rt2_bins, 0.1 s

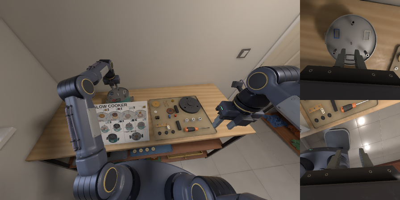R 282 -263 1223, 0 0 -100, 0 -100 0, 48. L 636 359 1056, 14 4 -99, 26 -96 0, 24. Base. Camera 51 9 1593, 67 7 -74, 11 -99 0

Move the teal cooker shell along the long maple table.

0 128 128 128 128 128 128 145 130 128 118 128 128 128 200 128 128 128
